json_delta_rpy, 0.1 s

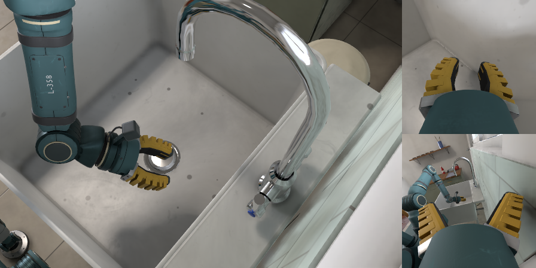R 460 -89 657, 2 100 -7, 99 -3 -11, 87. L 295 528 229, 71 49 -51, 57 -82 0, 38. Camera 509 352 975, -25 33 -91, 77 64 3

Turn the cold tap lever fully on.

{"right": {"position": {"x": 0.0, "y": -0.1, "z": 0.0}}, "left": {"position": {"x": 11.5, "y": -4.3, "z": 20.1}, "rotation": {"roll": -0.2, "pitch": 0.2, "yaw": -2.5}, "grip": 0.42}}
